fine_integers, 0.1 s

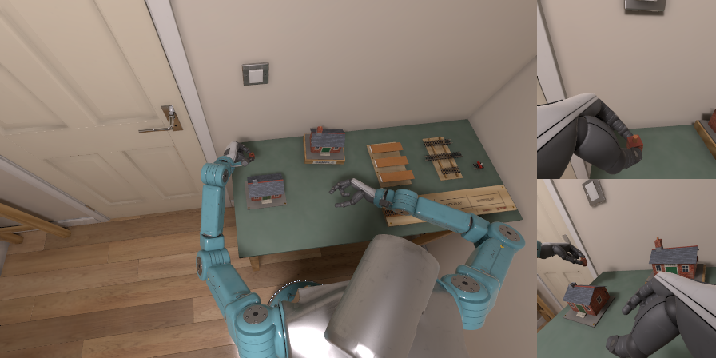R 445 -82 123, -13 83 -54, 99 11 -6, 23, tips 15 20 124, 15 73 126, 7 43 74. L 642 205 151, 14 -65 -75, -98 -22 1, 5, tips 15 -33 124, 16 -60 125, 7 -45 63. Base. Camera 130 224 1026, 42 -8 -90, -14 -99 2
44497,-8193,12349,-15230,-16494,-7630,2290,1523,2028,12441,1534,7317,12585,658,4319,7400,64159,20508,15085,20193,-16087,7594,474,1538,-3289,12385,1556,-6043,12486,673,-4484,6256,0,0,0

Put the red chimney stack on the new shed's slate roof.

44496,-8189,12348,-15240,-16497,-7627,2283,1536,2052,12443,1525,7268,12583,657,4287,7343,59075,20325,15301,18236,-17609,6874,0,1643,-4660,11972,1755,-4749,12044,671,-4486,6248,-18,3,0
